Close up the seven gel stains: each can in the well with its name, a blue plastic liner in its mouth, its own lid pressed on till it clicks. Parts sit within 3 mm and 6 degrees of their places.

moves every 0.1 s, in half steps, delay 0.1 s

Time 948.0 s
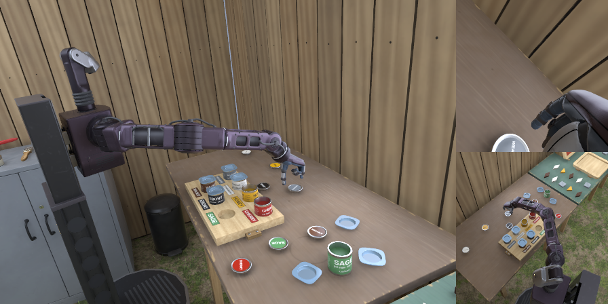C521 R543628494499600500590500543043t513501605i513577605m505536562r492534556l482533550e463566460

hold
R498500500
hold
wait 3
R496496499
R494496499
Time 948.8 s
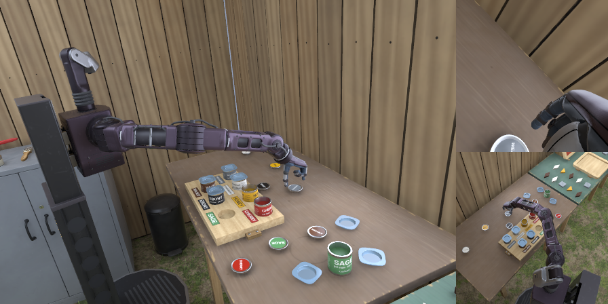C521 R544629494500600500590500543043t513501605i513577605m505536562r492534556l482533550e463567461

hold
hold
hold
R498506502
R496516499
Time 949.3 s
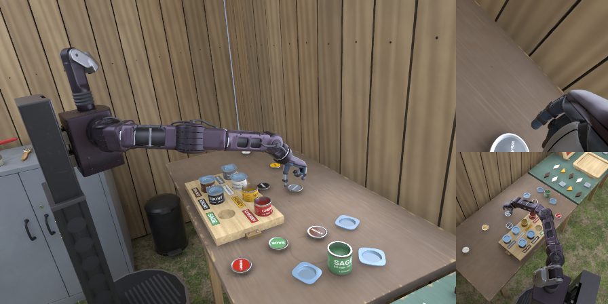C521 R543629494500600500590500543043t513501605i513577605m505536562r492534556l482533550e463567460

R496522499t500502500i500497500m500500499r500500499
R498522500t500504500i500496500m500500501r500500499
R498520502t500502500i500499500m500500501r500501500
R498516502t500503500i500498500m500500499r500500499
Rm500500499r500500501
